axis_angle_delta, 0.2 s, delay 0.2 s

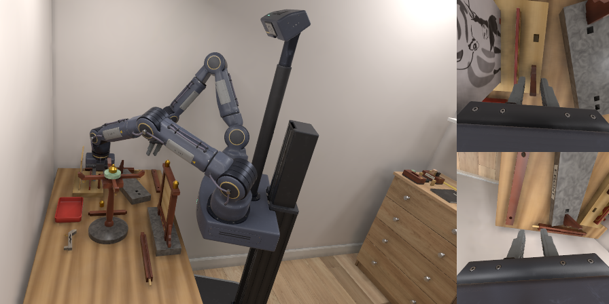R 447 -283 143, 29 -6 -96, 71 68 17, 28. L 618 -74 75, 7 -16 -98, -93 -36 0, 28. Base. Camera 169 1124 817, -6 -92 -39, -98 -2 20

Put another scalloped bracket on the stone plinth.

left position: 0.0 0.0 0.0; gripper: 0.0
base: 0.0 0.0 0.0
